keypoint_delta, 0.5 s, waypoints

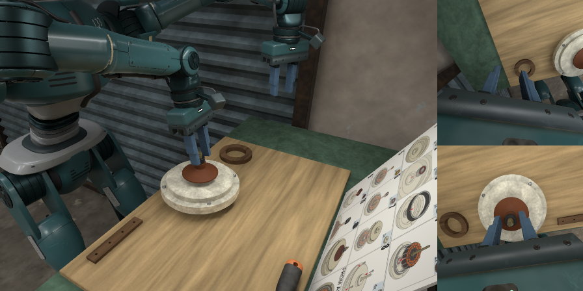R -40 367 608, 17 98 -9, -49 1 -87, 35. L 162 272 779, 1 100 0, -87 0 -50, 39. Base. Camera 1318, 0 49 87, 100 0 0

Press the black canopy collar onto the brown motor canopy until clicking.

R496467478496500502495500502 L500501500
